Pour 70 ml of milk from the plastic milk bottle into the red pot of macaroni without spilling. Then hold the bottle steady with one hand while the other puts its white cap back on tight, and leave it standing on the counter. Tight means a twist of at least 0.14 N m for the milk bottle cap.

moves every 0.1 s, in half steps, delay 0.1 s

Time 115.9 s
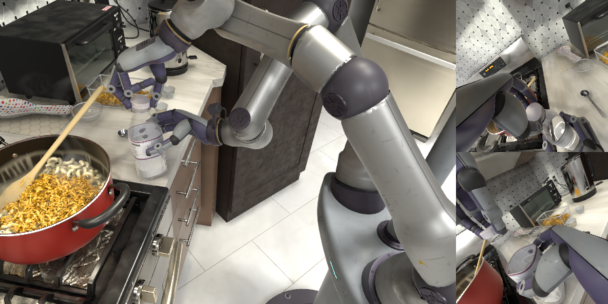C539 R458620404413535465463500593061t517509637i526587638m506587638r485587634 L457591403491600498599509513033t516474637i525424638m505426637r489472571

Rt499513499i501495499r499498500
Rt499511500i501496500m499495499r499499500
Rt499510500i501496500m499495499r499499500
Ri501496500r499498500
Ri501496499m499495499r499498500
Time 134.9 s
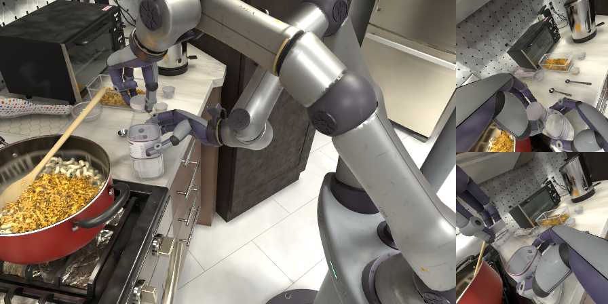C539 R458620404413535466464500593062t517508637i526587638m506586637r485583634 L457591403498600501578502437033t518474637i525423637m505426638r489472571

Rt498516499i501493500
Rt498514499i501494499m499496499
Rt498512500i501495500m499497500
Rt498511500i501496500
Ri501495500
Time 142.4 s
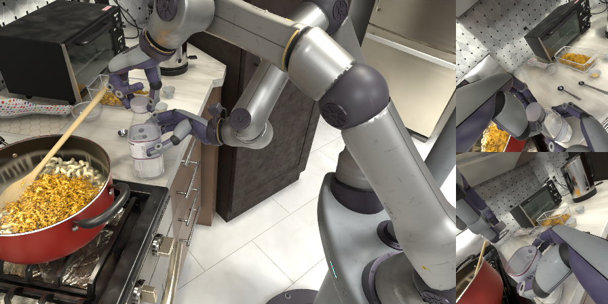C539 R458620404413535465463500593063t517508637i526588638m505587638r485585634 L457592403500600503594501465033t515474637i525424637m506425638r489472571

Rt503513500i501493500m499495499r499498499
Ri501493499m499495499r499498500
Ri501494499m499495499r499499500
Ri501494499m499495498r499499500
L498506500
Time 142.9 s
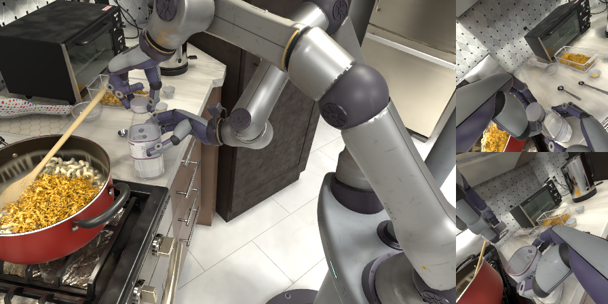C539 R458620404413535465463500593063t517508637i526588638m506587638r485585634 L457593403500600503594501465033t515474637i525424638m505425638r489472571

Ri501493500m499495499r499498500 Lt506477494
Rt503514499i500492499m499494499r499498500
Rt503515499i500491499m499494499r499498500
Ri500492499m499494499r499498500
Rt503514500i501493500m499494499r499498500
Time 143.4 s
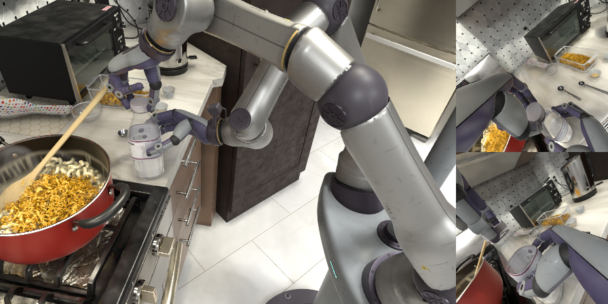C539 R458620404413535465463500593062t517509637i526588638m505587638r485585634 L457592403500600503594501465033t515474637i525424638m505425638r489472571

Rt503512500i501493500m499495499r499498500
Rt503511500i501494500m499495499r499498500
Ri501494499m499495499r499498500
Rt503511500i501494499m499495499r499498500 Lt507477494
Ri501494499m499495499r499498499
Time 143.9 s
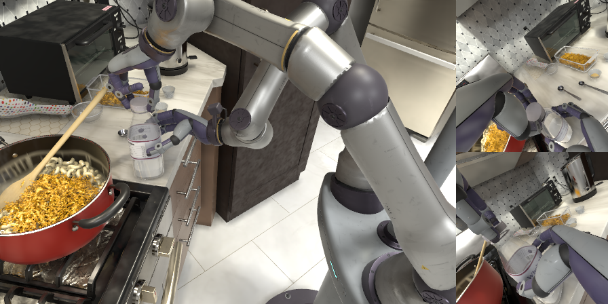C539 R458620404413535465463500593063t517508637i526588638m505587638r485585634 L457592403500600503593501465033t515474637i525424638m506425638r489472571

Rt503513500i501493500m499495499r499498499
Ri501493500m499495499r499498500
Rt503514499i501492499m499494498r499499500
Ri501492499m499494499r499499500
Ri501492499m499494499r499498500
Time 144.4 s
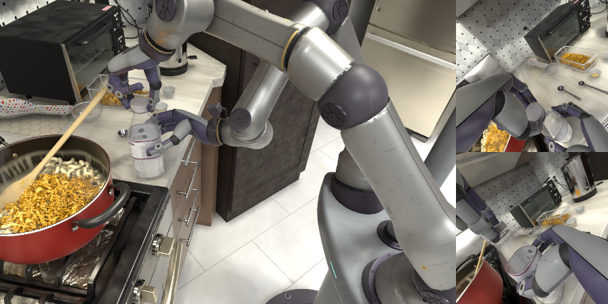C539 R458620404413535465463500593062t517509637i526588638m505587638r485585634 L457592403500600503593501464033t516474637i525424638m506425638r489472571

Ri501493500m499494499r499498500
Rt503512500i501493500m499495499r499498500
Rt503510500i501495499m499495499r499498500
Rt503509500i501495499m499496499r499498500
Ri501495499m499496499r499498500
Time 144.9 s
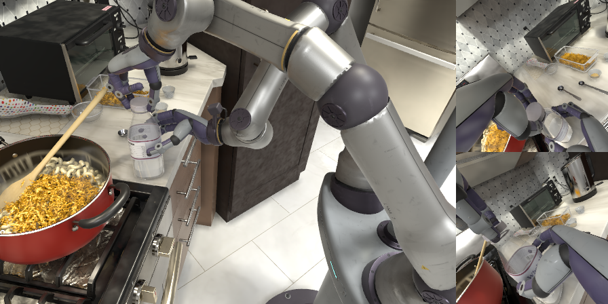C539 R458620404413535465463500593063t517508637i526588638m505587638r485585634 L457592403500600503593501464033t516474637i525424638m505426638r489472571

Rt503510500i501494500m499496499r499498499
Rt503511500i501494500m499495499r499498499
Rt503512500i500493500m499495499r499498500
Rt504513500i500493499m499494499r499499500
Ri500493499m499494499r499499500
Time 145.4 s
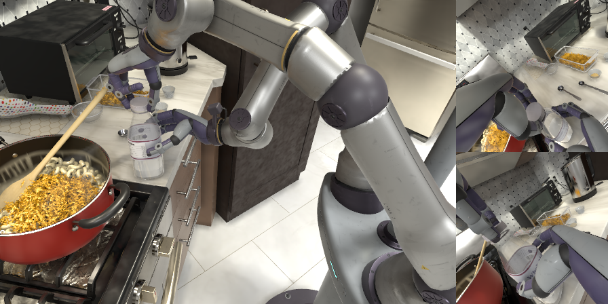C539 R458620404413535465463500593063t517508637i526588638m505587638r485585634 L457592403500600503593501464033t516474637i525424638m505425638r489472571

Ri500493499m499494499r499498500
hold
hold
hold
hold
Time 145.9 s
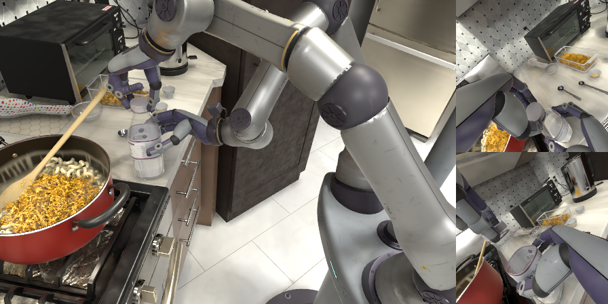C539 R458620404413535465463500593063t517509637i526588638m505587638r485585634 L457592403500600503593501464033t516474637i525424638m505425638r489472571

hold
hold
L500506500498504498500
L500508500498506498500
L500508500500508500500
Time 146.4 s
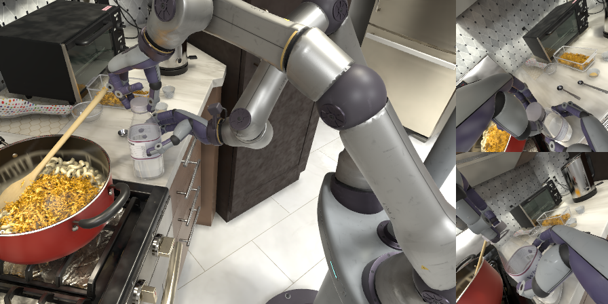C539 R458620404413535465463500593062t517508637i526588638m505587638r485585634 L457593403501600502592500462033t517474637i525424638m505426638r489472571

L500506500500506500500
L500508500
hold
Rt503512500i501494500m499495499r499498500
Ri501494500m499495499r499498500
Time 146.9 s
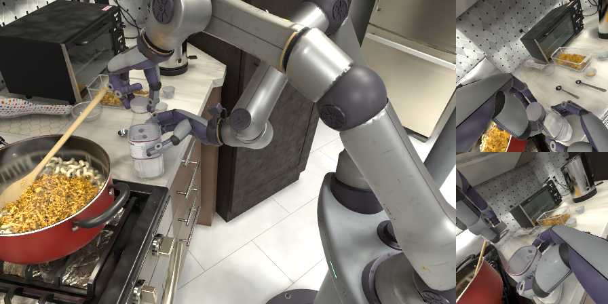C539 R458620404413535465463500593063t517508637i526588638m505587638r485585634 L457593403500600502591501459033t517474637i525423638m506426638r489472571

Ri501494500m499495499r499498500
Rt504513499i501493499m499495498r499498499
hold
hold
Ri501493500m499495499r499499500
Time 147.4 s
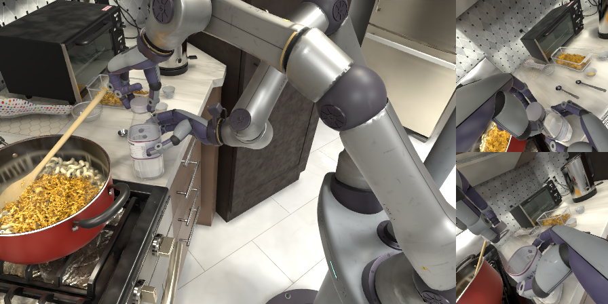C539 R458620404413535465463500593062t517508637i526588638m506587637r485585634 L457593403500600502591501459033t517474637i525423638m506426638r489472571

Rt503512500i501494500m499495499r499499500 L498508502500504500500
Ri501494499m499495499r499499500 L498506502500512498500t503477494
Rt503510500i501494499m499495499r499499500 L500506500500516498500
Ri501494499m499495499r499499500 L500506500500518500500
Rt503512500i501494500m499495499r499499500 L500506500500514500500
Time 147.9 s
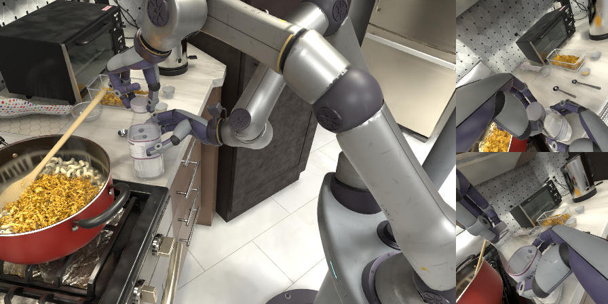C539 R458620404413535465463500593063t517508637i526588638m506587637r485585634 L457593403501600502586501449033t519474637i525423638m506426637r489472571

Rt503513500i501493500m499495499r499499500
Ri501493500m499495499r499499500 Lt500477494i499514496m500507498
Rt503514499i501492499m499494499r499499500
Rt503515499i501492499m499494499r499499500
Ri501492499m499494499r499499500 Lt499477494i499514496
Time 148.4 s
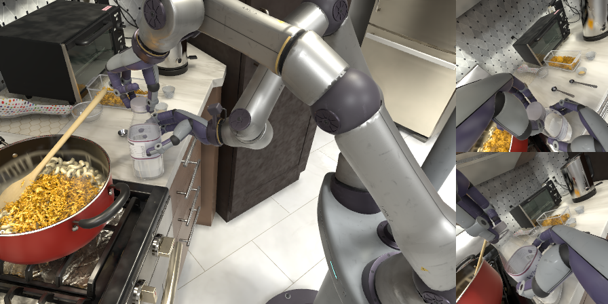C539 R458620404413535465463500593062t517509637i526588638m505587638r485585634 L457593403501600502585501447033t520474637i525423637m506426637r489472571

Rt503514500i501493500m499495499r499499500
Rt503512500i501494500m499495499r499499500 L500506502500504500500
Rt503511500i501494500m499495499r499499500 L500504502500514498500t498478494i499514496
Ri501493499m499495499r499499500 L500504500500522498500
Rt502513499i501492499m499495499r499499500 L500504500500524500500
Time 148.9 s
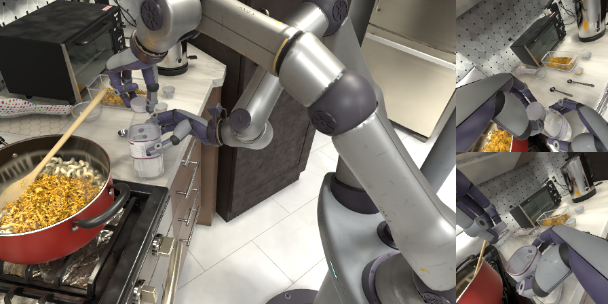C539 R458620404413535466463500593063t518508637i526588638m505587637r485585634 L457592403501600502580500440033t520474637i525423637m506427638r489472571

Rt502515499i501492499m499495499r499499500 L500504500500524500500
Ri501492499m499494499r499499500 L500504502500524500500t495478494i499514496
R500500500500500500500i501492499m499494499r499499500 L500500500500494500500
Ri501492499m499494499r499498500 Lt492478494i499514496
Ri501492499m499495499r499499500
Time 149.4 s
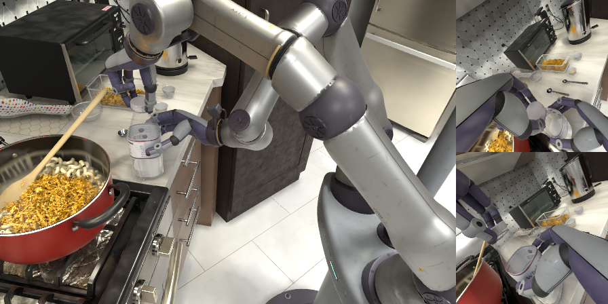C539 R458620404412535467464500593062t518509637i526588638m505586637r485584634 L457592403501600502577501436033t520474637i525423637m506427638r489472571

Rt501515499i501492500m499495499r499499500
Ri501493500m499495499r499499500
Rt500514499i501493500m499496499r499499500 Lt493478494i500514497
Rt500512499i501494499m499496499r499499500
Ri501494499m499496499r499499500
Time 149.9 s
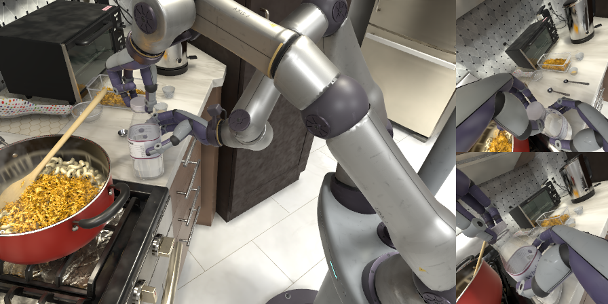C539 R458620404412535467464500593062t518508637i526588638m505586637r485584634 L457592403501600502577501436033t520474637i525423638m505426638r489472571

Ri501494500r499499500
Rt500512500i501495500m499497500r499499500 Lt492478494i500514496
Rt499511500i501495500m499497500r499500500
Ri501495500m499497500r499500500
Rt499513499i501494499m499496499r499499500
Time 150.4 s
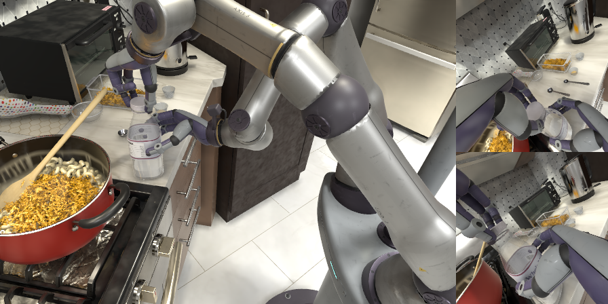C539 R458620404412535467464500593063t518508637i526588638m505586638r485584634 L457592403501600502577501436033t519474637i525423637m506426638r489472571

Rt499516499i501493499r499499500
Ri501492499m499495499r499499500
Ri501493500r499499500 Lt491478494i500514497
Rt499515499i501493500r499499500
Ri501493499r499499500
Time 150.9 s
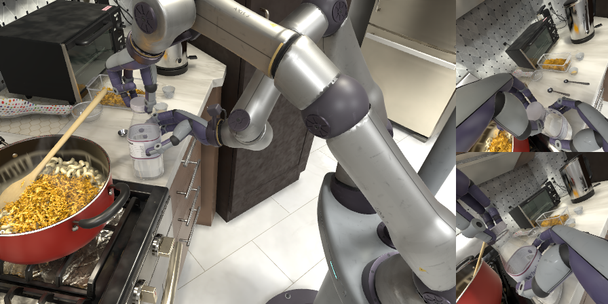C539 R458620404412535467465500594062t518508637i526587638m505586637r485584634 L457592403501600502577501436033t518474637i525423638m506426638r489472571

Rt499514499i501493499m499496499r499499500
Rt499513499i501494499r499499500
Ri501494500r499499500
Ri501495500r499499500
Rt498512500i501495500r499499500
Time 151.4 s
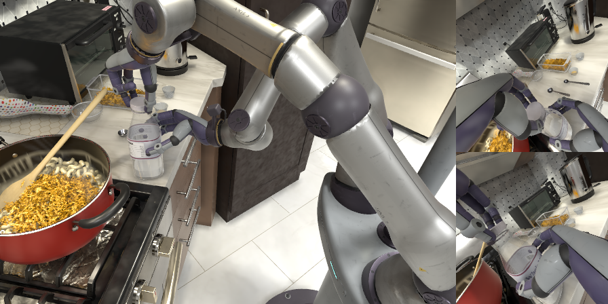C539 R458620404412535467465500594062t518508637i526588638m506586637r485584634 L457592403501600502577501436033t518474637i525423638m505426638r489472571

Ri501495500r499499500
Ri501494500r499499500
Rt498515499i501493500r499499500
Rt498519498i501491499m499495499r499499500
Rt499520498i501491499r499499500 L500502500500500500500
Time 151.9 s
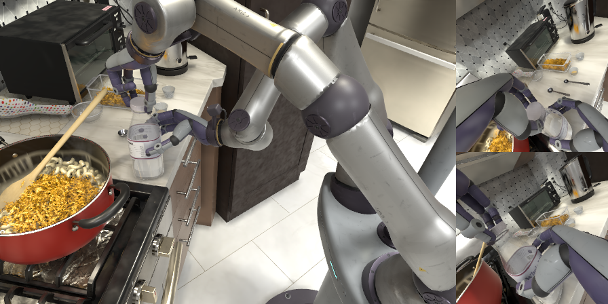C539 R458620404412535467465500594062t518508637i526587638m505586637r485584634 L457592403501600502577501436033t518474637i525423638m506426638r489472571

Rt499518498i501491499r499498500 L500504500500496500500
Rt498516499i501493499r499498500 L502506500500494500500
Rt498513499i501494499m499496499r499499500 L500508500500492500500
Rt498511500i501495500m499497500r499499500 L500508500500490500500
Rt498510500i501495500r499499500 L500508502500490500500
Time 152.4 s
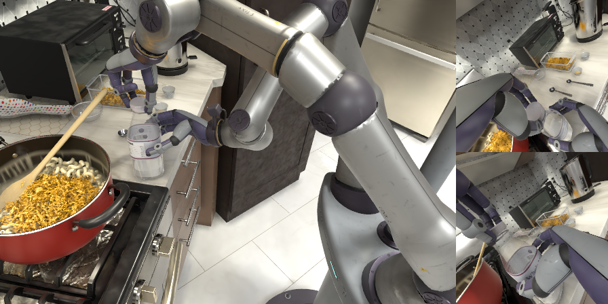C539 R458620404412535467464500593062t517508637i526587638m505586637r485584634 L457593403500600503582501443033t516474637i525423638m506426638r489472571

Ri501495500r499499500 L500508500500492500500
Rt499513499i501494499r499499500
Rt499517499i501492499m499495499r499498500
Rt499519499i500491499r499498500
Rt499518499i500492500r499498500
